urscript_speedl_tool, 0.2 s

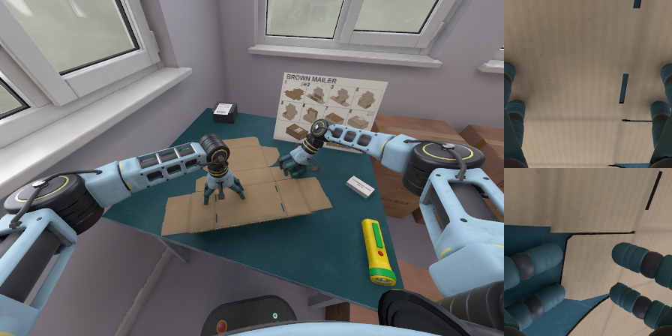R 138 526 453, -49 86 -15, -78 -51 -35, 32, tips 19 -25 109, 19 24 109, -19 25 109, -19 -26 110. L -103 519 345, 0 100 1, -98 0 -17, 112, tips 19 67 131, 19 -67 131, -19 -66 131, -19 67 131. Base. Head -9 47. Camera 533, 0 73 68, 100 0 0

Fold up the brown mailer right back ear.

speedl(in_tool([-0.001, 0.007, -0.008, -0.04, -0.53, -0.37]), a=5) # right
rq_move(181) # right
set_thumb([0.000, 0.000, 0.000]) # right
set_index([0.000, 0.000, 0.000]) # right
set_middle([0.000, 0.000, 0.000]) # right
set_ring([0.000, 0.006, -0.004]) # right
speedl(in_tool([0.000, 0.000, 0.000, 0.00, 0.00, 0.00]), a=5) # left
rq_move(22) # left
set_thumb([0.000, 0.000, 0.000]) # left
set_index([0.000, 0.000, 0.000]) # left
set_middle([0.000, 0.000, 0.000]) # left
set_ring([0.000, -0.005, 0.001]) # left
set_base([0.000, 0.000, 0.00])
set_head([0.00, 0.00])
